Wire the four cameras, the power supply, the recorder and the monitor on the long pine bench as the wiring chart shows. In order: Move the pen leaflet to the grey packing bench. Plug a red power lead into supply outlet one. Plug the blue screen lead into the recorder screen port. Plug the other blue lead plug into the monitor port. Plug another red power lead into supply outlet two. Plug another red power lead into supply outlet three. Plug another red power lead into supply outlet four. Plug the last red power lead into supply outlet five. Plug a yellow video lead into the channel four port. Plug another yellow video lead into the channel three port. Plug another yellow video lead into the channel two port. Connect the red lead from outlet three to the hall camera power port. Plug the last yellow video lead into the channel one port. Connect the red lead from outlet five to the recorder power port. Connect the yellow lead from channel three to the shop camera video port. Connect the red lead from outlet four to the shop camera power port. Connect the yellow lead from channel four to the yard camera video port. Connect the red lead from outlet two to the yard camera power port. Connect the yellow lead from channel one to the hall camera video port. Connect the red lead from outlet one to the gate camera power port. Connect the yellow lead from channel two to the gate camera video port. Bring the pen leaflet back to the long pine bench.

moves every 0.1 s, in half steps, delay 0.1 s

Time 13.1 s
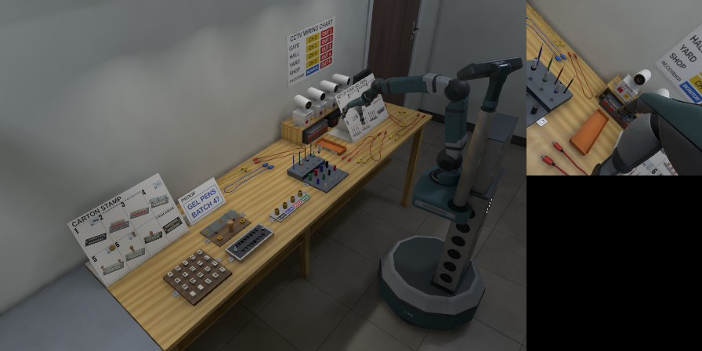C536 R598752707500600500423500563096t515488623i521606624m504606625e690684635

hold
E508499
E528497
E557493
E589490
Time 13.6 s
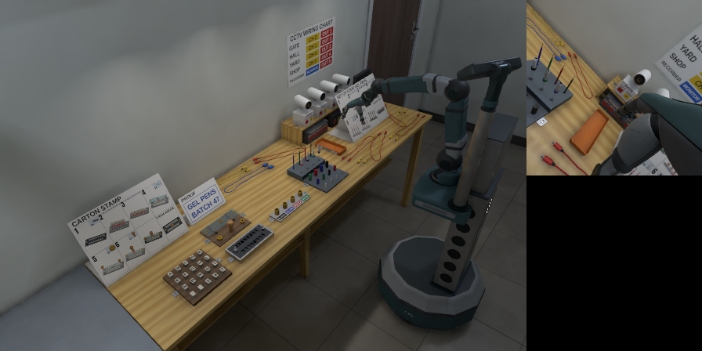C536 R598752707500600500423500563096t515488623i521606624m504606625e690684635

E617486
E638484
E651482
E655482
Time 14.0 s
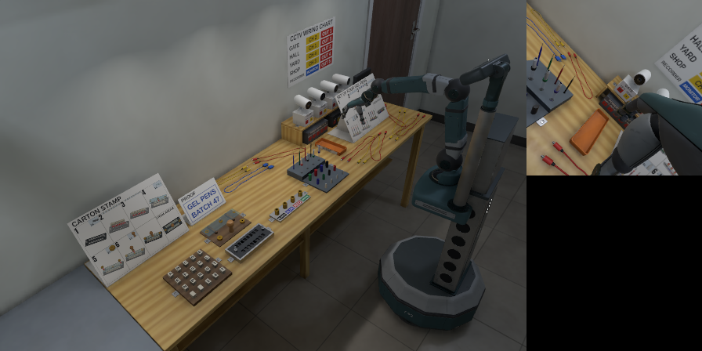C536 R598752707500600500423500563096t515488623i521606624m504606625e690684635

E650483
E634485
E610487
E579491
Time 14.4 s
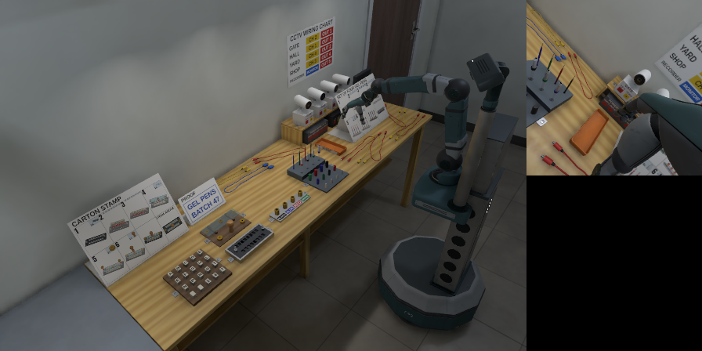C536 R598752707500600501423500563096t515488623i521606624m504606625e690684635

E546494
hold
hold
hold
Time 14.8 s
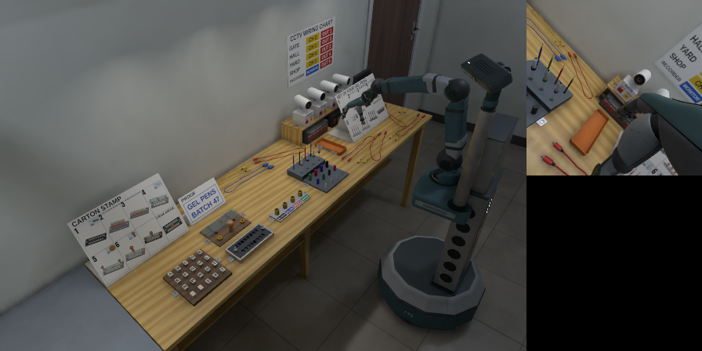C536 R598752707500600501423500563096t515488623i521606624m504606625e690684635

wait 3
E497501
E483506
E456514
E424524
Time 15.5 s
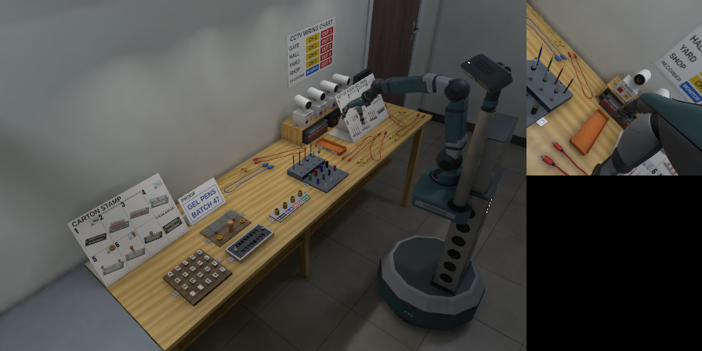C536 R598752707500600501423500563096t515488623i521606624m504606625e690684635

E393533
E369540
E354544
E350545
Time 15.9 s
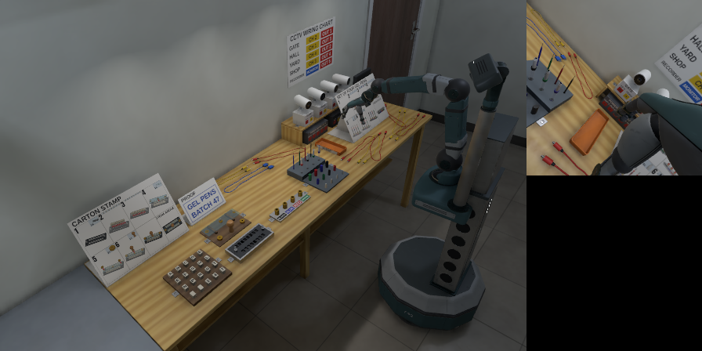C536 R598752707500600501423500563096t515488623i521606624m504606625e690684635

E358543
E376538
E404530
E439519
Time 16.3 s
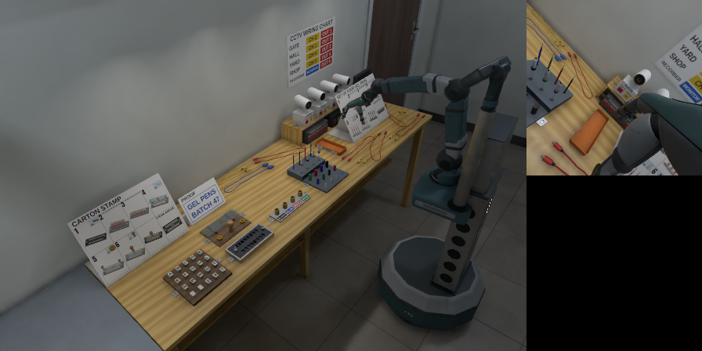C536 R598752707500600501423500563096t515488623i521606624m504606625e690684635

hold
hold
hold
hold
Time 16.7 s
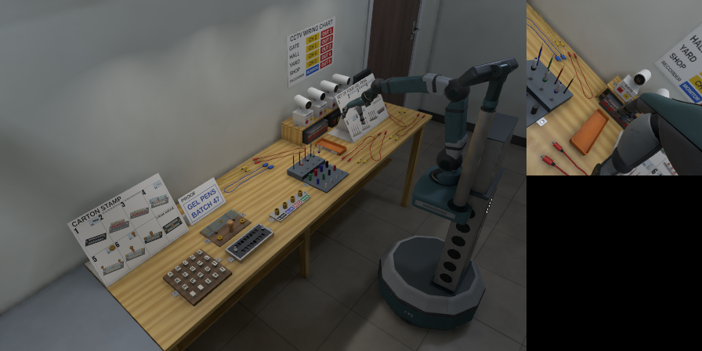C536 R598752707500600501423500563096t515488623i521606624m504606625e690684635

hold
hold
R500500500497492490500t500502501i500498501m500498500
R498500499494482476500t500512501i500488501m500488500
R496502500489468460500t500511501
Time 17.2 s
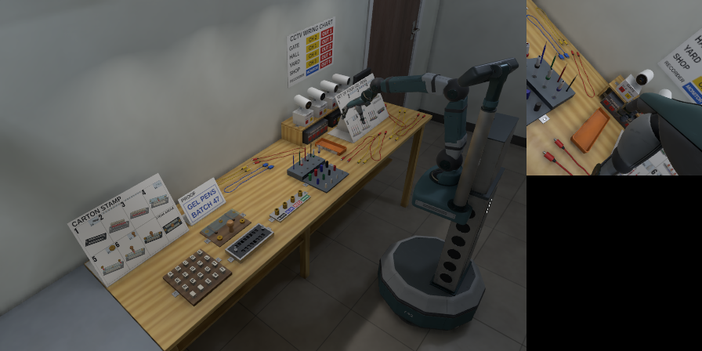C536 R598751707506600500420505560096t515489623i521604625m504605625e689684636

R496502500483458449500t500513500i500488500m500488500
R496502500479454447500t500511500i500489500m500488500
R497502501480456456500t500513500i500488500m500488500
R500500500483468470500t500507500i500490500m500488500
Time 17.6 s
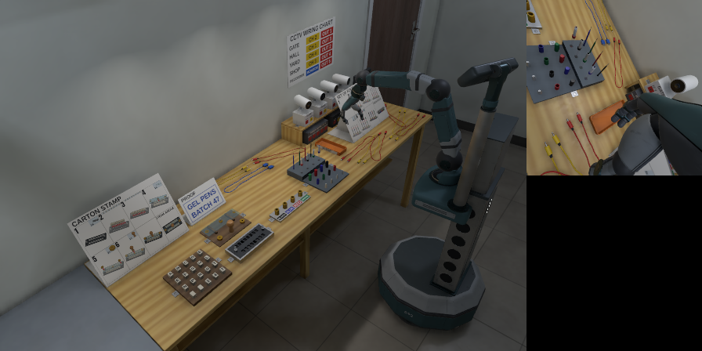C536 R599751707541591495414540531068t515505624i521587626m504589625e675688647

R500500500488480481500t500505500i500496500m500495500
Rt500499500m500499500
Rt500508500i500495500m500499500
R500498500500500500500t500503500i500498500m500498500
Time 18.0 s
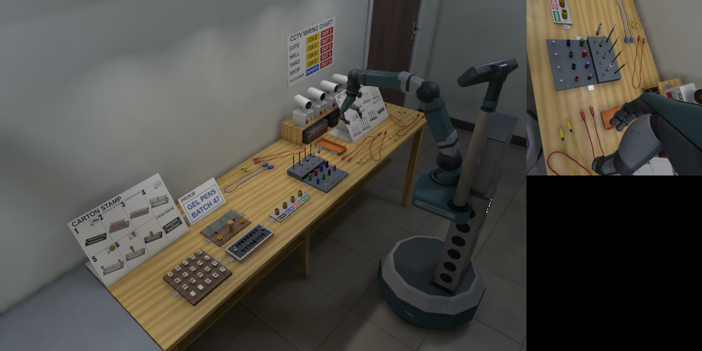C536 R599751707552585496416552517055t515511624i521581626m504581625e667693653

R500500500t500508499i500495499m500496499
Rt500499500i500501500m500499500
R500496500
R500488500e500488500
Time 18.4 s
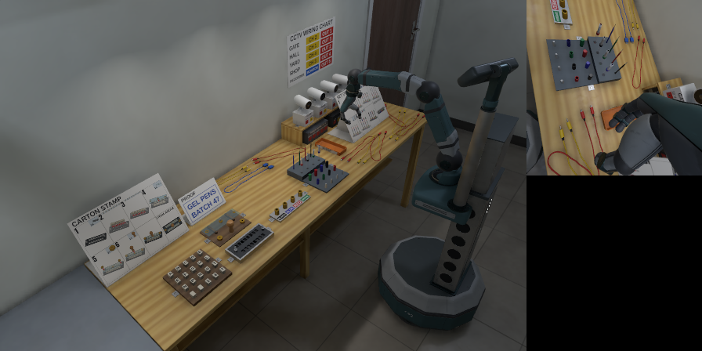C536 R599751706552585496417552517047t515516624i521577625m504579625e667693653

R500480500t500499500e500478500
R500472500e500470500
R500466500e500464500
R500458500e500460500
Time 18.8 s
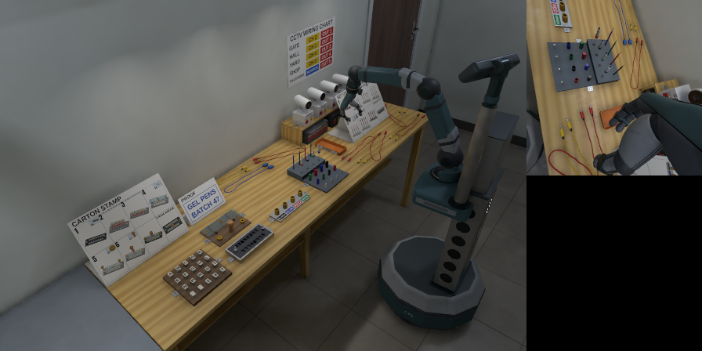C536 R599746707552585496416552517049t515514624i521579626m504579625e667689653

R500452500e500460500
R500452500e500460500
R500454500e500460500
R502458501e500460500
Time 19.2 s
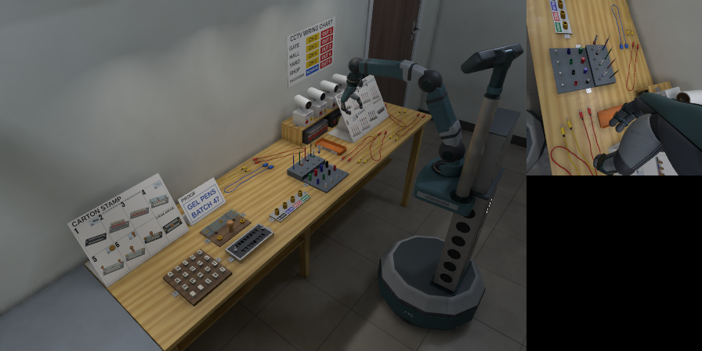C536 R599736706552585496416552517049t515514624i521579626m504579625e667680653

R502460501e500460500
R500460500e500460500
R500462500e500460500
R500460500e500460500
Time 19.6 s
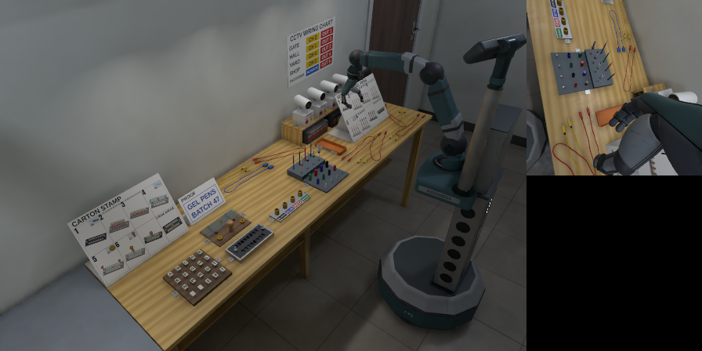C536 R599727707552585496416552517049t515514624i521579626m504579625e667671653

R500460500e500460500
R500462500e500460500
R500460500e500460500
R500460500e500460500
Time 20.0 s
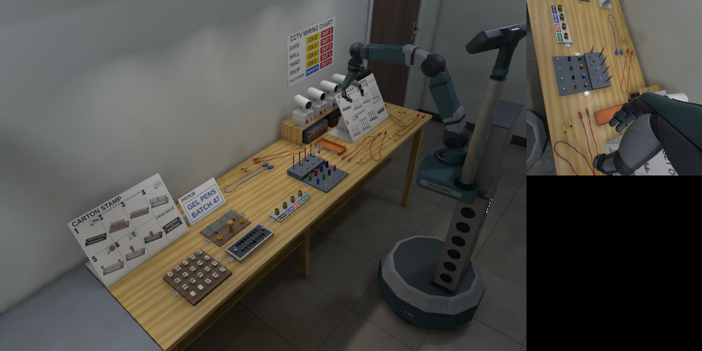C536 R599718707552585496416552517049t515514624i521579626m504579625e667662653

R500460500e500460500
R500462500e500460500
R500462500e500460500
R500458500e500460500
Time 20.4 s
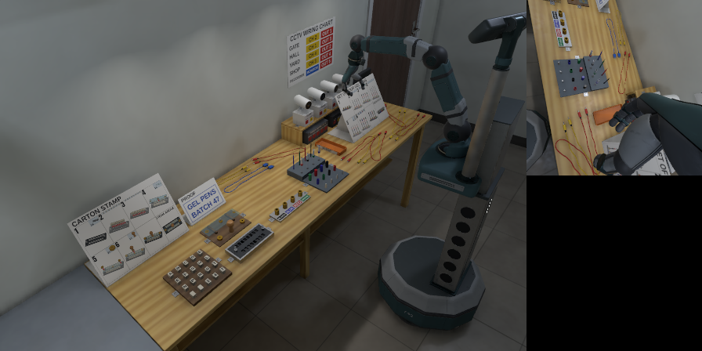C536 R599709706552585496416552517049t515514624i521579626m504579625e667654653

R500458500e500460500
R500462500e500460500
R500462500e500460500
R500458500e500460500
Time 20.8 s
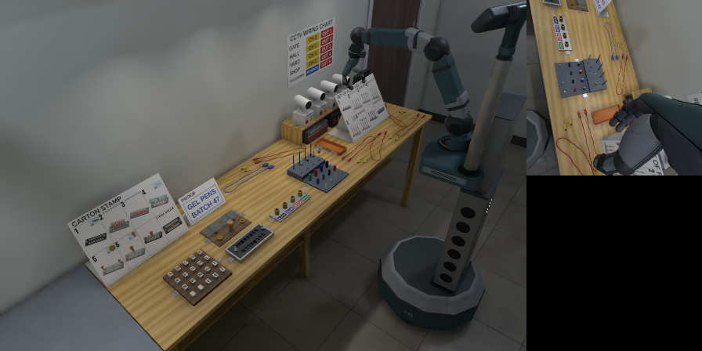C536 R599701706552585496416552517049t515514624i521579626m504579625e667645653

R502460501e500460500
R502462501e500460500
R500460500e500460500
R500460500e500460500
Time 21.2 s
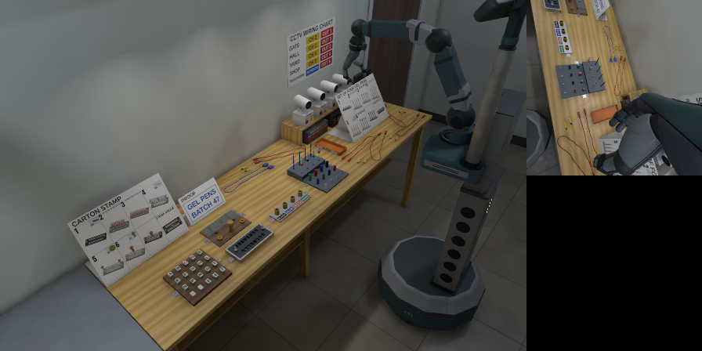C536 R599691707552585496416552517049t515514624i521579626m504579625e667634653

R500460500e500460500
R500460500e500460500
R500460500e500460500
R500460500e500460500
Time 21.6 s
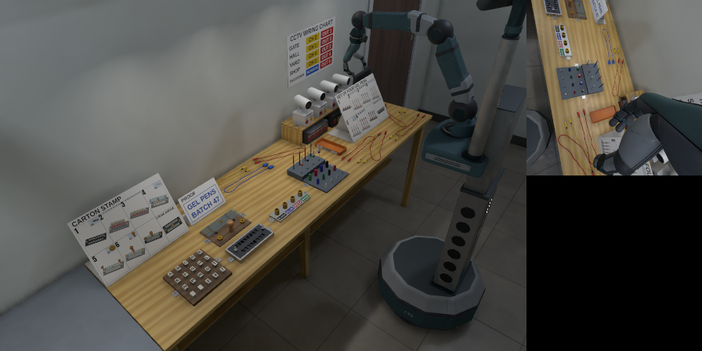C536 R599682706552585496416552517049t515514624i521579626m504579625e667625653

R500464500e500460500
R500470500e500460500
R500478500e500466500
R500484500e500480500
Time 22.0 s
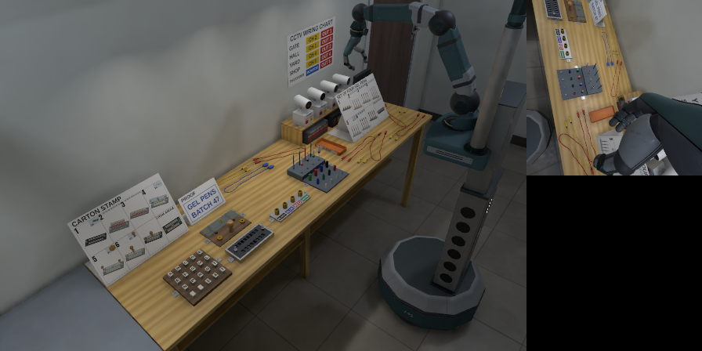C536 R599676706552585496416552517049t515514624i521579626m504579625e667619653

Re500492500
hold
hold
hold
B507500500
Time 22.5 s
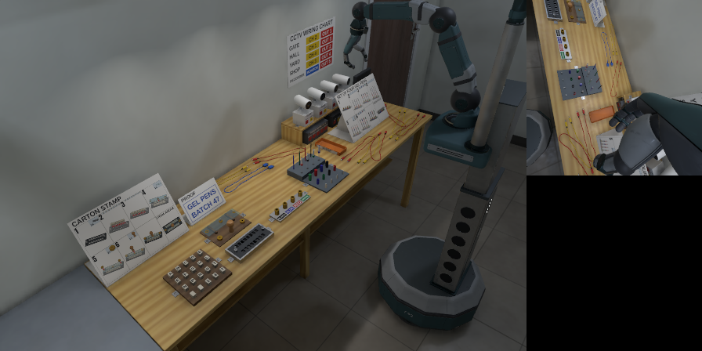C536 R599675706552585496416552517049t515514624i521579626m504579625e667616653

B521500500
B536500500
B548500500
B555500500
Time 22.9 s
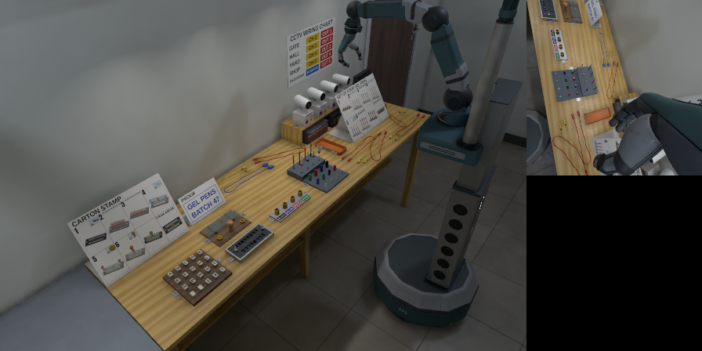C536 R591674713552585496416552517050t515514624i521579626m504579625e660616658

B556500500
B552500500
B543500500
B530500500
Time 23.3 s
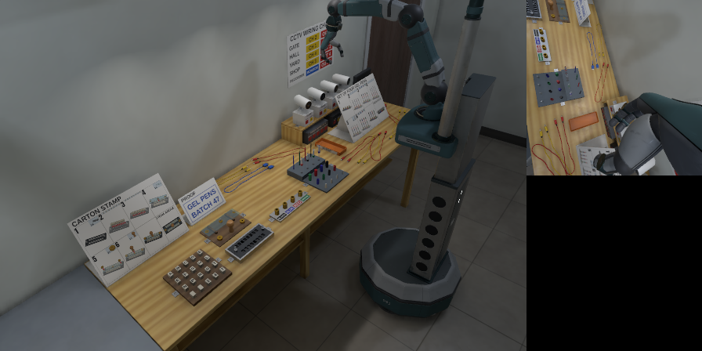C536 R572675728553585495417552517050t515514624i521579626m504579625e642616673

B514500500
hold
hold
hold
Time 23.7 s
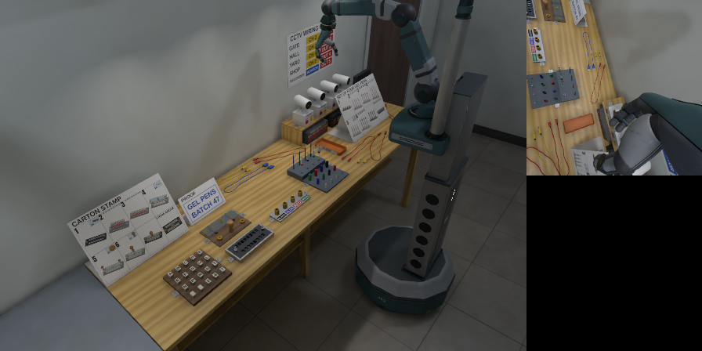C536 R568674731552585496416552517050t515514624i521579626m504579625e636616678

hold
hold
hold
hold
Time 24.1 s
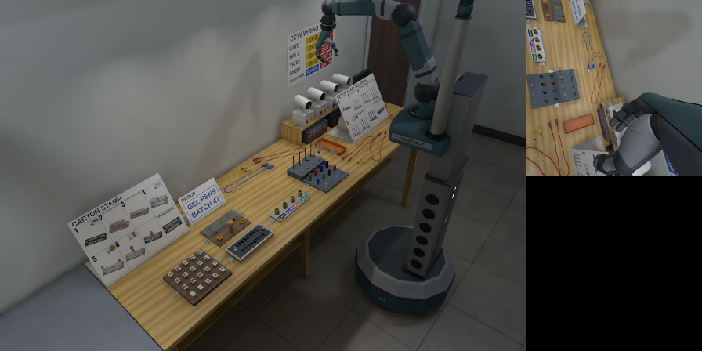C536 R568674731552585496416552517050t515514624i521579626m504579625e636616678

hold
R508508514500504500500
R518518530500508500500
R535534554500514500500
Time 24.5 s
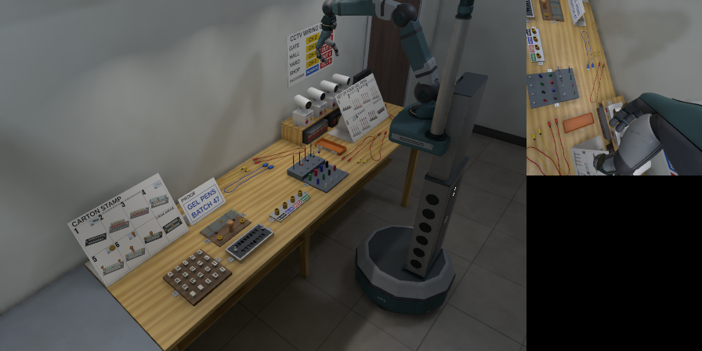C536 R569676733552585495417552519050t515514624i521579626m504579625e636616678

R547546573500518500500
R552552584500520500500
R555554587500522500500
R556556589500522500500
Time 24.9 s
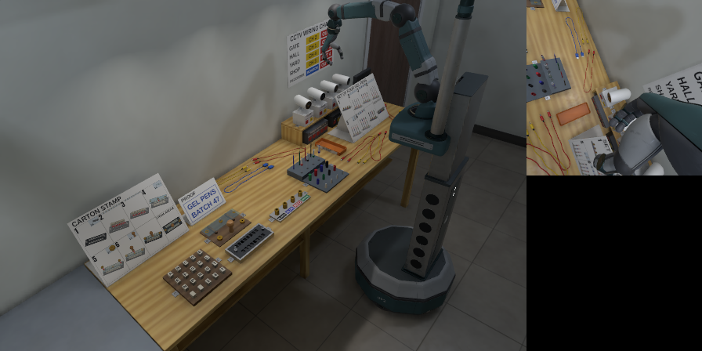C536 R581687751551585486421553532050t515514624i521579626m504579625e637619687

R556556589502520501500
R556556589502520501500
R557558588500518500500
R556560589500518500500
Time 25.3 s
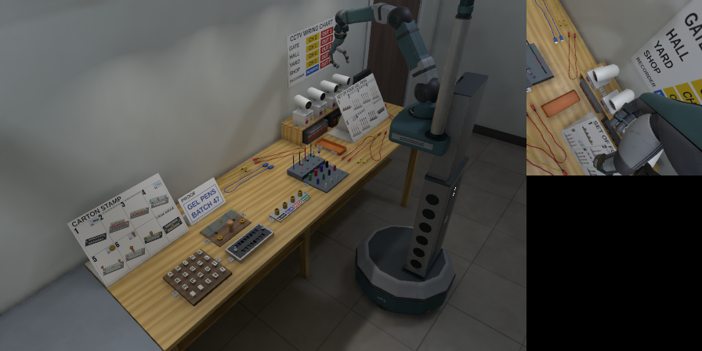C536 R592700770548585478427553543050t515514624i521579626m504579625e638625699

R556560589502518501500
R557560588502516501500
R557560588502516501500
R555564587502516501500
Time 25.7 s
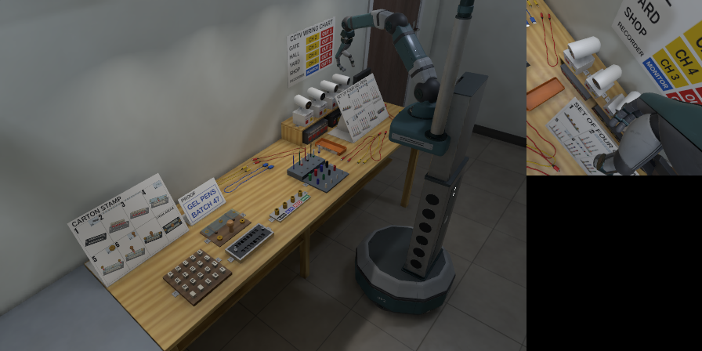C536 R603711787545585472433553551050t515514624i521579626m504579625e639633709

R554566584502514501500
R547562575502512501500
R539556562502510501500
R526544540500506500500
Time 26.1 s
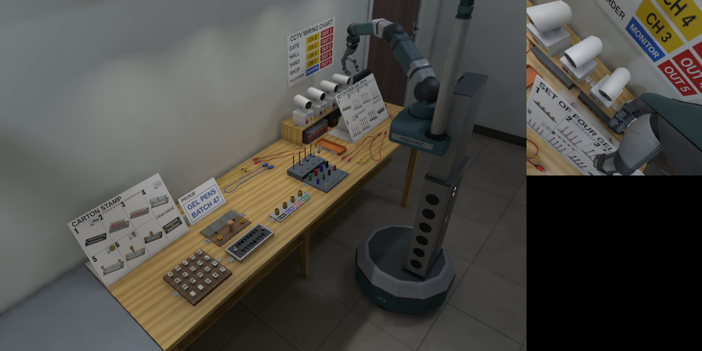C536 R613725804542585468438553559050t515514624i521579626m504579625e641648723

R512530519
R504514508502500501500
hold
hold
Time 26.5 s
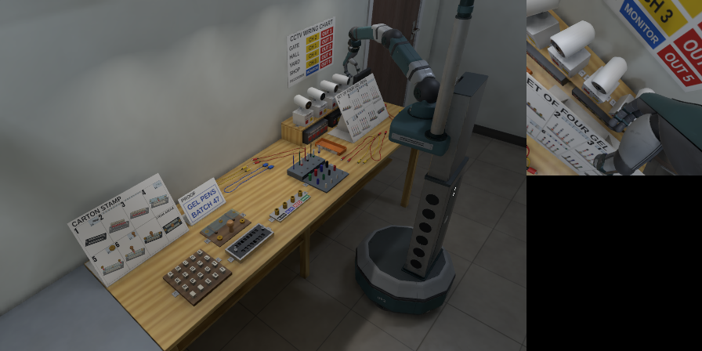C536 R616730808541585467440553560050t515514624i521579626m504579625e642656727

hold
R499512502t500501500
R501526503t500506500i500496500m500498500
R504548501t500503500i500498500m500497500
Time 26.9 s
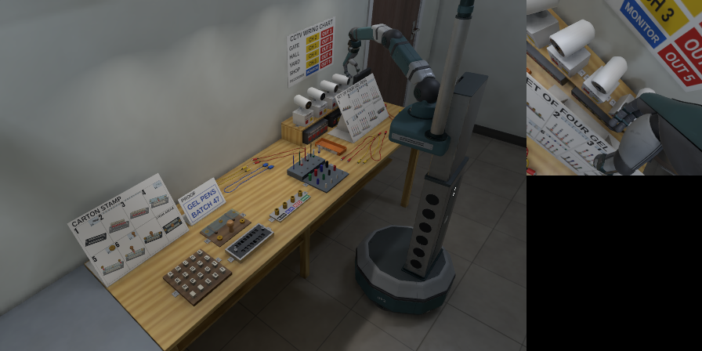C536 R616732808541585467440552560049t515515624i521579626m504579625e642656728

R509562499t500508499i500495499m500497499
R513564494t500499500i500500499m500499500
R515556489i500501500
R512538490
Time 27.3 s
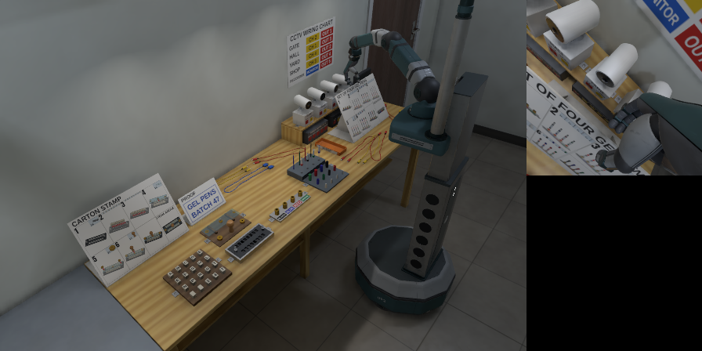C536 R618746807542585467440553560042t515519624i521576625m504577625e642659729

R507522492
R503510497
hold
hold
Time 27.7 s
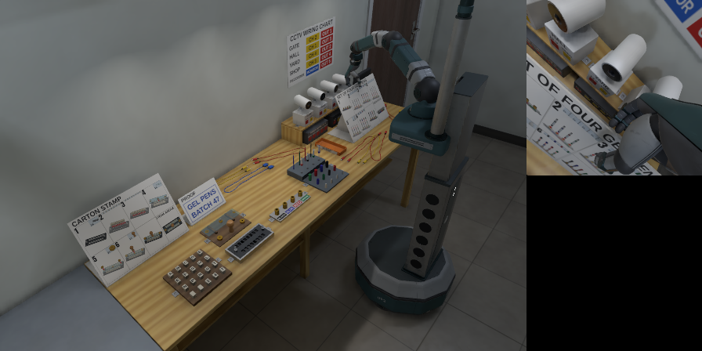C536 R619749806541585467440552560045t515517624i521577625m504577625e643659729

hold
Rt500505500i500495500m500495500
hold
Rt500505500i500495500m500495500
Rt500504500i500495500m500495500
Rt500504500i500495500m500495500
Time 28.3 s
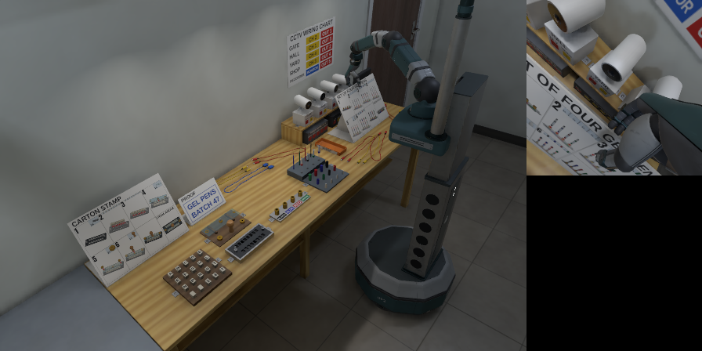C536 R619749806541585468440552560036t515522624i521572625m504572625e643659729

Rt500504500i500495500m500495500
Rt500504500i500495500m500495500
Rt500504500i500495500m500495500
Rt500504500i500495500m500495500
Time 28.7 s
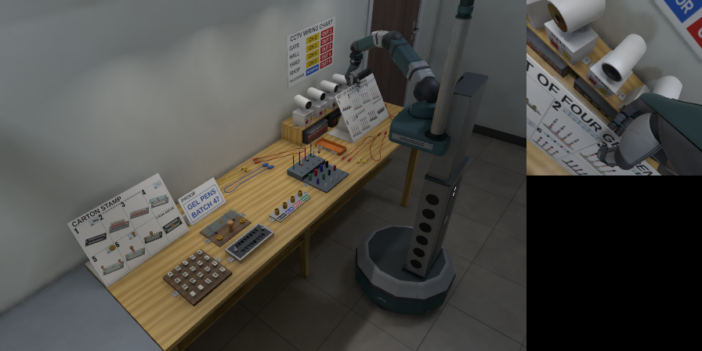C536 R619749806541585468440552560024t515526624i521565625m504565625e643659729

Rt500505500i500495500m500495500
Rt500505500i500495500m500495500
Rt500505500i500495500m500495500
Rt500505500i500494500m500495500
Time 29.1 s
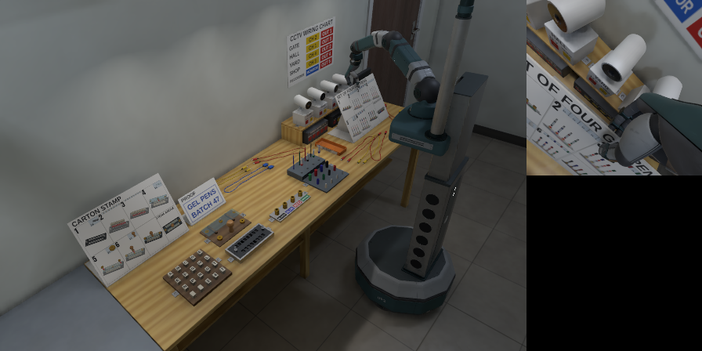C536 R619749806541585468440552560014t515531624i521560626m504560625e643659729

Rt500505500i500494500m500495500
Rt500505500i500494500m500494500
Rt500505500i500495500m500495500
Rt499505500m500500499
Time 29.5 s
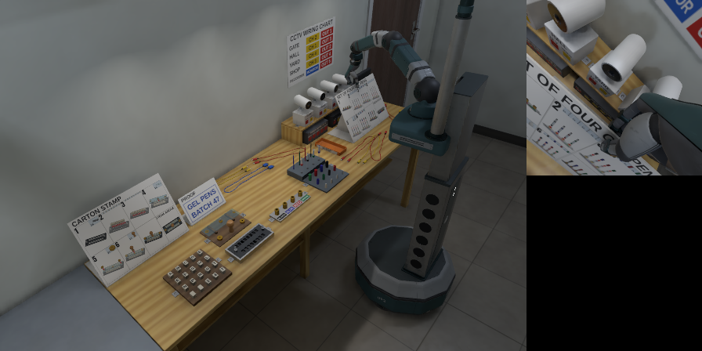C536 R619749806541585468440552560002t516537625i521554626m504554626e643659729

R501500498t500507498i500494498m500497498
Rt502518492i499487494m500493496
Rt504528486i498480490m501488495
Rt504531484i497479489m501489494
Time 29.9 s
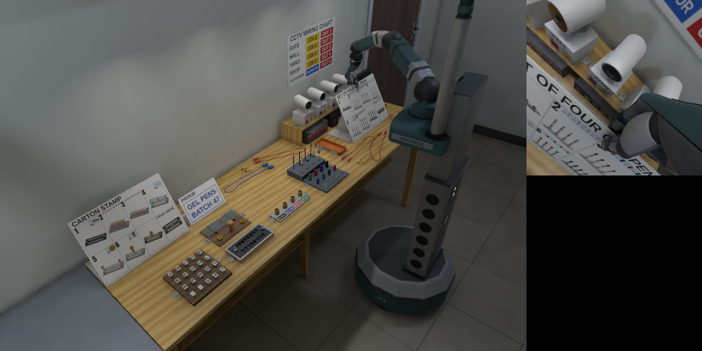C536 R619749806541585468440552560000t515539625i522552626m504553625e643659729

R501492498i497479489m501489494
R503480499
R504462495
R506440489
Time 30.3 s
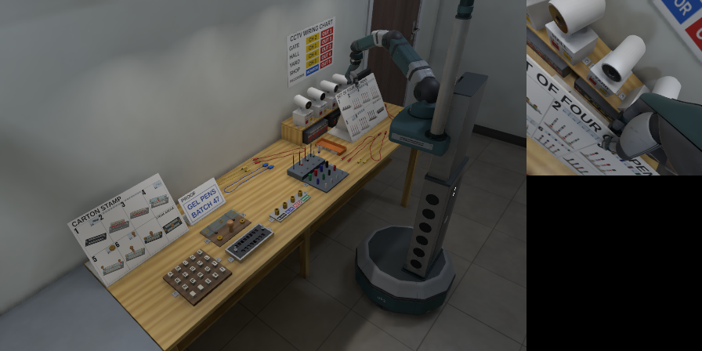C536 R620748806541585468440552560000t515539624i521551625m505552625e643658729

R511418483
R515408471
R515408459
R516414446
